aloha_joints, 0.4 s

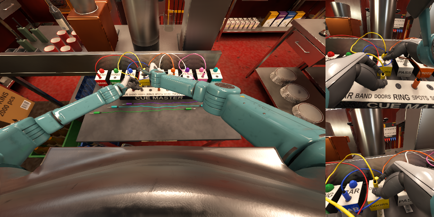R joints 60 -5 -85 48 0 -37 135, 617 116 110, 33 66 -67, 91 -41 5, 8, tips 15 30 124, 15 63 125, 6 43 71. L joints 35 43 -62 99 6 -36 108, 524 139 93, 28 -63 -72, -93 -35 -5, 8, tips 15 -30 124, 15 -63 125, 7 -43 72. Torso joints 453. Base. Head 0 62. Camera 93 0 611, 47 0 -88, 0 -100 0
[0.603, 0.746, -1.073, 1.725, 0.111, -0.623, 1.893, 0.08, 0.015, -0.030, 0.124, 0.015, -0.063, 0.125, 0.007, -0.043, 0.072, 1.039, -0.088, -1.492, 0.845, 0.001, -0.644, 2.351, 0.08, 0.015, 0.030, 0.124, 0.015, 0.063, 0.125, 0.006, 0.043, 0.071, 0.453, 0.000, 0.000, 0.000, -0.001, 1.084]

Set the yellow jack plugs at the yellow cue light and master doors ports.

[0.614, 0.753, -1.077, 1.733, 0.138, -0.628, 1.890, 0.11, 0.015, -0.029, 0.124, 0.015, -0.064, 0.125, 0.006, -0.044, 0.077, 1.055, -0.085, -1.493, 0.860, 0.048, -0.664, 2.316, 0.10, 0.015, 0.030, 0.124, 0.015, 0.064, 0.125, 0.006, 0.043, 0.074, 0.453, 0.000, 0.000, 0.000, -0.001, 1.081]
